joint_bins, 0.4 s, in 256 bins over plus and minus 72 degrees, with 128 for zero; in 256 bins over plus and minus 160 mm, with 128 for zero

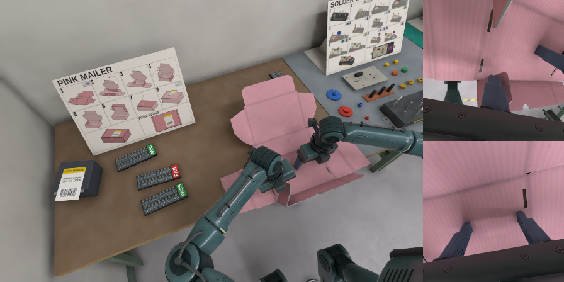R joints 61 25 -72 91 63 -95 62, 471 -87 815, 2 0 -100, -1 -100 0, 79. L joints 62 35 -70 103 83 -83 61, 417 65 851, -11 -34 -94, 0 -94 34, 0. Torso joints 360. Base. Camera 228 334 1572, 51 -15 -85, -35 -94 -5

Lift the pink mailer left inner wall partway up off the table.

128 128 128 128 128 128 128 183 130 139 126 140 121 121 132 0 128 128 128 128
